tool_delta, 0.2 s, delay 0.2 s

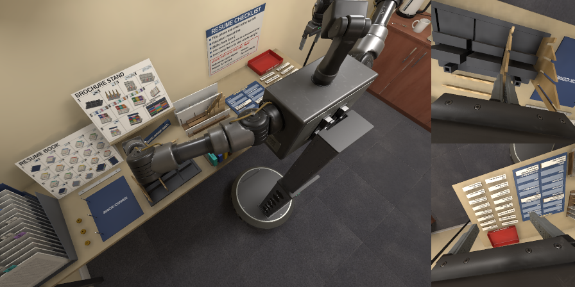R 523 754 1080, 0 100 0, -83 0 -55, 110. L -378 1034 412, -2 100 3, -79 0 -61, 4. Base. Camera 1184, -3 87 49, 100 3 0

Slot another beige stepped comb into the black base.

R500500500 L501499506500503500496 B500500500
